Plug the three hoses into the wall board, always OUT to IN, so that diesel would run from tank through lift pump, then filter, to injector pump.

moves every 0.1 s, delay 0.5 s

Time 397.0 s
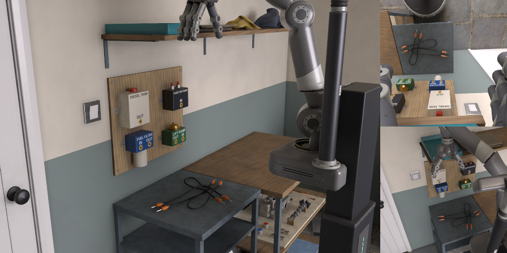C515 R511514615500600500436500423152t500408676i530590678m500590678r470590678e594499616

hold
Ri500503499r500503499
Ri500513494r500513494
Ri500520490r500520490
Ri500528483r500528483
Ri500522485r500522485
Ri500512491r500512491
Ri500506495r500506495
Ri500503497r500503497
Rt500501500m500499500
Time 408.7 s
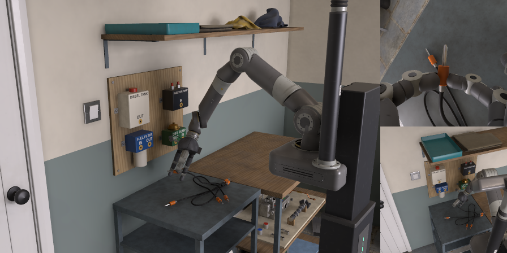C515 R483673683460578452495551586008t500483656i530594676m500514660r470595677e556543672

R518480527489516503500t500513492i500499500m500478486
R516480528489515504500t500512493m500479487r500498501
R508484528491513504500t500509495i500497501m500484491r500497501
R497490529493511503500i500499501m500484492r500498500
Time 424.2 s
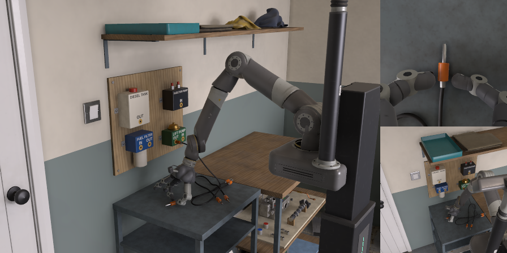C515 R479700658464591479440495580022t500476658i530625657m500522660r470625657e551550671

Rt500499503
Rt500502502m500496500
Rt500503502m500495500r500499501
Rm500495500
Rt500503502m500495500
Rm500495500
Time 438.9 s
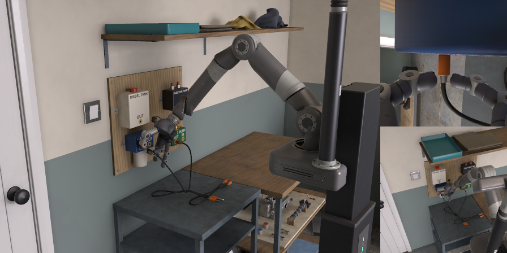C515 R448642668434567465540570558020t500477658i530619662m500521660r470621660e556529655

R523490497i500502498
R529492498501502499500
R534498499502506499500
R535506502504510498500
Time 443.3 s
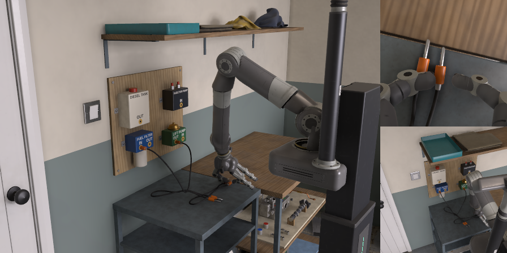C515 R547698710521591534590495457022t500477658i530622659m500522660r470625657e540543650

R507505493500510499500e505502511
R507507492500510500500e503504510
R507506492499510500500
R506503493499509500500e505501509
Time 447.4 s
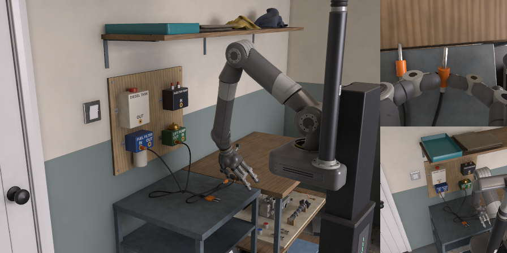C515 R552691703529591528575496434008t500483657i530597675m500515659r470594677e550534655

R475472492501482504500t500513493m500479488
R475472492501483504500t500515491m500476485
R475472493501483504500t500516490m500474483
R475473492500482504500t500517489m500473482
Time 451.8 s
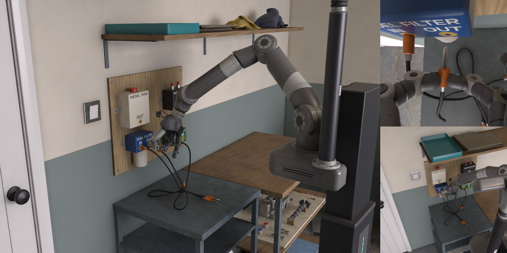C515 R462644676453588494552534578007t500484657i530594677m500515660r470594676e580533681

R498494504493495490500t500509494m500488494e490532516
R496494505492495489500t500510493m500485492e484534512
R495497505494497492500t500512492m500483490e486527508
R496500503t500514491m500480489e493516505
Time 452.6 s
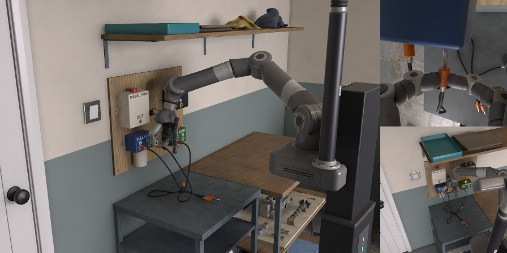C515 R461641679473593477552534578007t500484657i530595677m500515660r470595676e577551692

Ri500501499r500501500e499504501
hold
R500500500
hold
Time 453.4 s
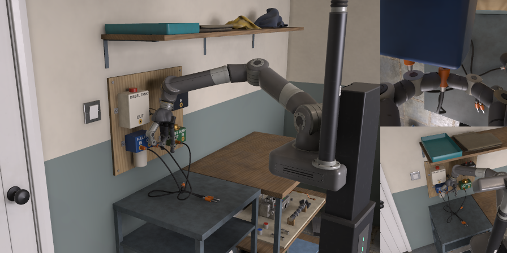C515 R458641681474594476552534578007t500484657i530593676m500515660r470593677e574559694

R494499505t500511492m500485492r500501500e496511502
R495500504t500513491m500481489
Rt500514490m500479487
Rt500516489m500476485
Rt500518487m500473482
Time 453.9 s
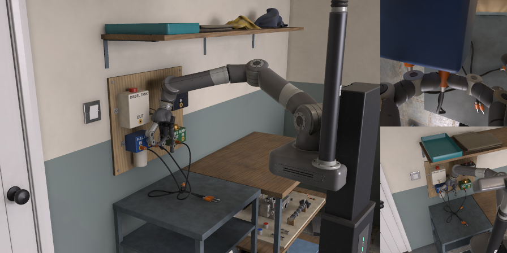C515 R457641681475594476552534578007t500484657i530594676m500515660r470594676e572562695

Rm500472482
hold
hold
hold
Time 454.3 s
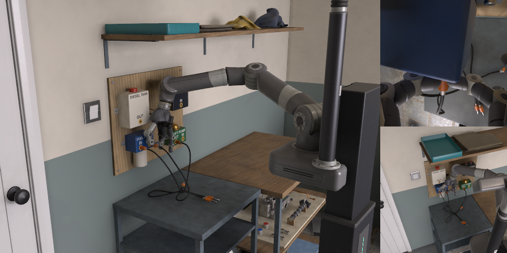C515 R456641682475594476552534578007t500484657i530594676m500515660r470595676e572564695

hold
hold
hold
hold
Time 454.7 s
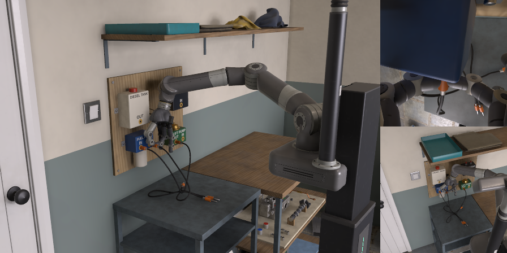C515 R456641682475594476552534578007t500484657i530594676m500514660r470595676e572564695

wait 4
R501499500
R503499499
R506498496m500474483r500499500
R509498494t500515489i500496501m500479487r500496502
R511498493t500511492i500494502m500484491r500494502
R511499493501500501500t500510493i500497501m500487493r500497501
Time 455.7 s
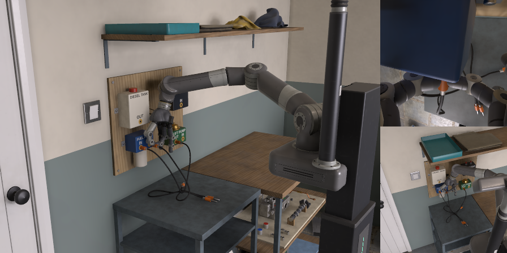C515 R456641682475594476552534578007t500484657i530594676m500514660r470595676e572564695

R511500492502500501500t500509493i500501500m500488494r500501500
R512499491504501501500i500503499r500503499
R514499490506502501500i500503499r500503499
R517499487507502502500
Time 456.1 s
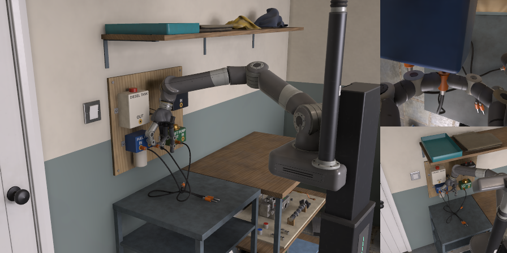C515 R458641680475594476552534578007t500484657i530594677m500514660r470593677e574562696

R520501484507503502500
R523502482508504502500
R524505479508506501500
R525509477506509499500t500510493i500501500m500486493r500501499
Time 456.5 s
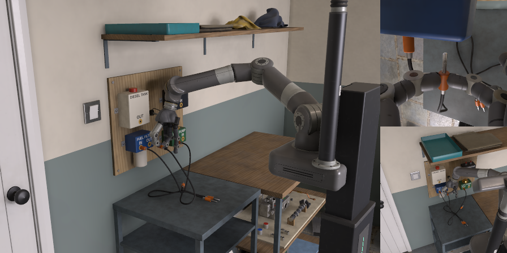C515 R463640677473594480552532579007t500484657i530592677m500515660r470592677e580557696

R524512476504512498500
R523515476504513497500t500512492m500483491e492472474
R523516475503514497500t500514490m500480488r500501500e487477473
R523517475502516497500t500515489m500478486e484480472
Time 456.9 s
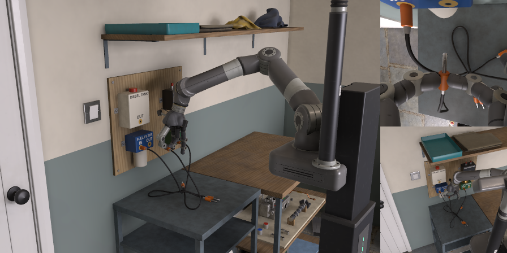C515 R472641671469595492555525580007t500484657i530593677m500515660r470593677e587545692

R522518475501517496500t500517488m500475484
R522518475500517496500t500519486m500472481
R521517477500519496500
R520516478500520496500
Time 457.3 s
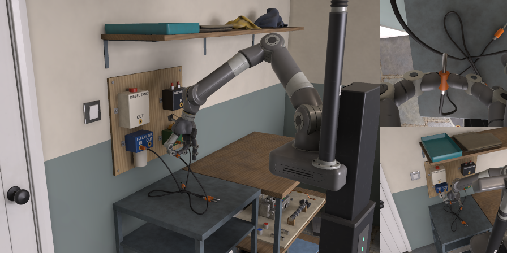C515 R483646661470595505568517571007t500484657i530594677m500515660r470594676e586531681

R518515479500521496500
R517515481500523497500
R516514483500523497500
R515513484499524497500e482504488
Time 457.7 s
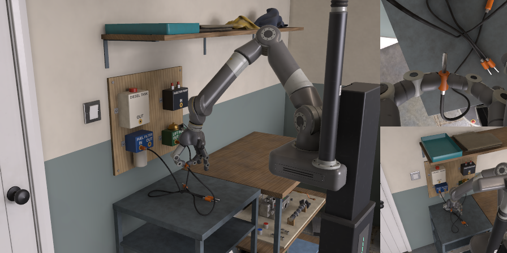C515 R493654650477596514585513552007t500484657i530594677m500515660r470595676e579523669

R513513485499525498500e484505491
R512513487499525498500
R512511487499525498500
R512511488498525499500
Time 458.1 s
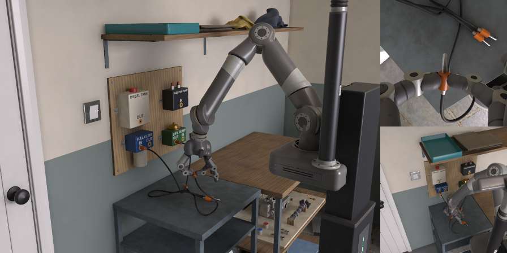C515 R502661641488597520597508521007t500484657i530594677m500515660r470595676e570521659

R511511489498525499500
R511511489498525499500
R511511489499524499500
R510510490499523499500
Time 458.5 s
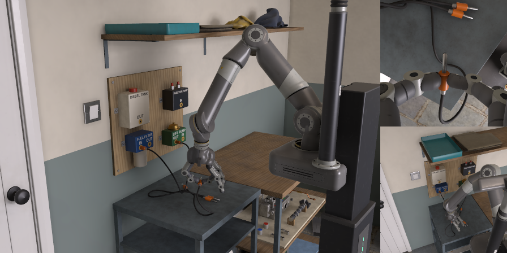C515 R508667634499598521598505483007t500484657i530594677m500515660r470595676e562523653

R508507492498518499500
R505505495499512499500
R503502498499506500500
hold
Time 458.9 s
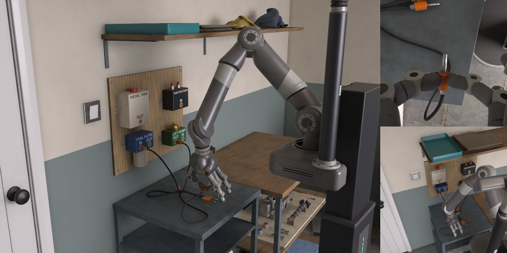C515 R514672629508598517584503446007t500484657i530594677m500515660r470595676e557524649

R500500500t500517487m500474484r500499500
Rt500514490i500497501m500479488r500496501
R499500500500499500500t500511492i500495502m500484492r500493502
R496501500500495500500t500509493i500496501m500488494r500497501
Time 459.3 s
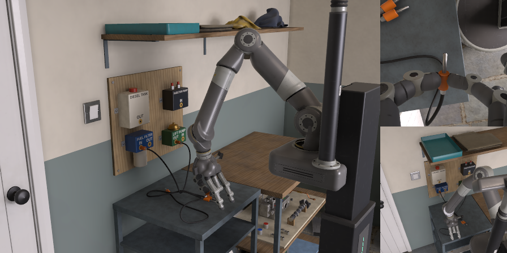C515 R518676626513598513566501424007t500484657i530594677m500515660r470595676e555526647

R492503500500490500500i500499500r500501500e496507506
R486506499499484501500i500502499r500503499
R482508499498478502500
R480509498497475501500t500510493i500503499m500487493r500503499
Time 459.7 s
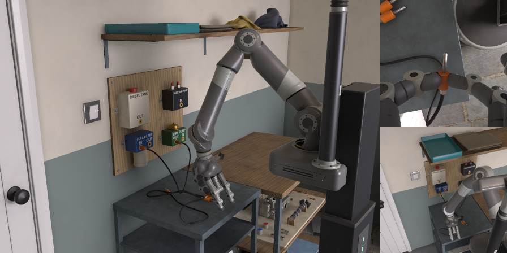C515 R518676625513598512565500424007t500484657i530594677m500515660r470593677e555526647

R479509499498475501500t500512491m500484491
R479510500498475501500t500514490i500502499m500481489
R479510500498475501500t500515489m500478487
R480510502498475501500t500517487m500475484
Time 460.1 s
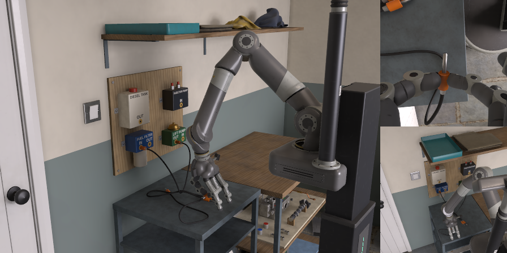C515 R514677625511599513575500434007t500484657i530591678m500515660r470591677e553528649

R480510503498475500500t500519486m500473482e495521518
R479510504498475500500
R479510504498475500500
R481510505499475500500
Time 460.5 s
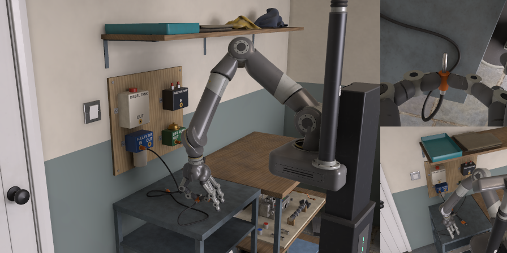C515 R503682624504599512596499472007t500484657i530594677m500515660r470594676e548537656

R481511505500475500500
R481511507500475500500
R481511507500476499500e496524513
R482511507501477499500e496524511
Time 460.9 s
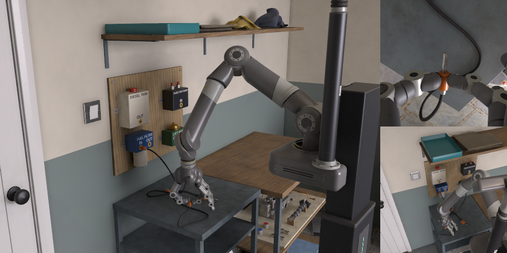C515 R495686625501600510600498506007t500484657i530594676m500515660r470594676e546545662

R484510507501478500500
R487507505500483500500
R491505504500489500500
R496503502500494501500
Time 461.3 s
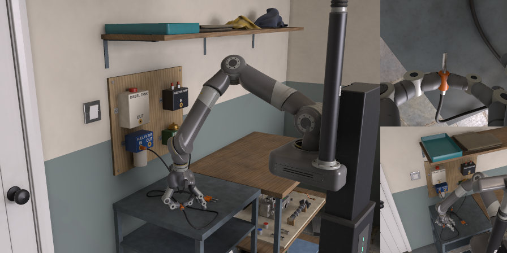C515 R486691628499600508590498544007t500484657i530594676m500515660r470594676e544554667

hold
Rt500517487m500474484
Rt500515489i500497501m500479488r500497501
Rt500511492i500494503m500484492r500494503
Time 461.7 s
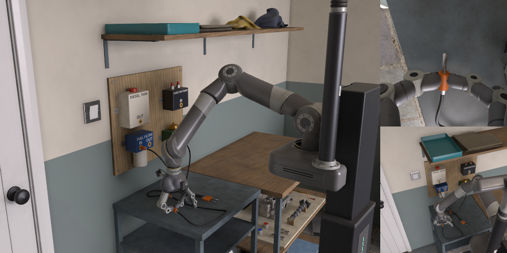C515 R479695630498600508571496570007t500484657i530594676m500515660r470594676e542564671

R500502500501501499500t500509493i500496502m500488494r500496502
R500504500502501497500i500499500r500499500
R499508500503501495500i500503499r500503499
R499510501504501493500
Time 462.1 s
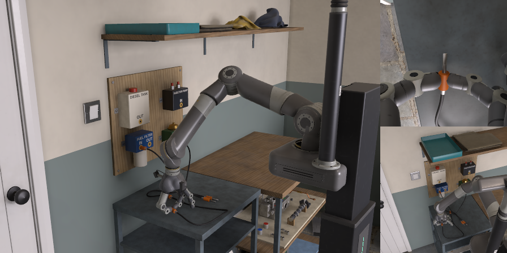C515 R478696631496600508567496574007t500484657i530594676m500515660r470594676e542565671

R499508500504500494500
R499505499503500496500i500502499r500501499
hold
hold
